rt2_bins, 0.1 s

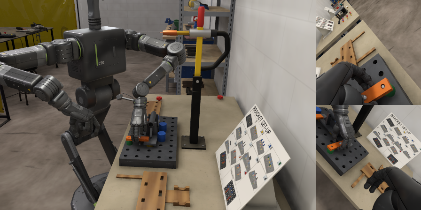R 377 -382 171, 0 0 -100, 64 77 0, 42, tips 15 18 124, 24 75 125, 6 75 125, -10 40 66, -22 39 59. L 378 -111 39, 1 0 -100, -60 80 0, 28, tips 14 -25 125, 24 -67 126, 6 -68 125, -10 -43 56, -22 -42 51. Base. Camera 1176 -888 670, -60 70 -39, 76 65 0

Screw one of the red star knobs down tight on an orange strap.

0 128 128 128 128 128 128 143 128 128 128 128 128 128 128 128 128 128 128 128 128 128 128 128 128 128 128 128 128 153 128 128 128 128 128 128 128 128 128 128 128 130 128 128 130 128 128 128
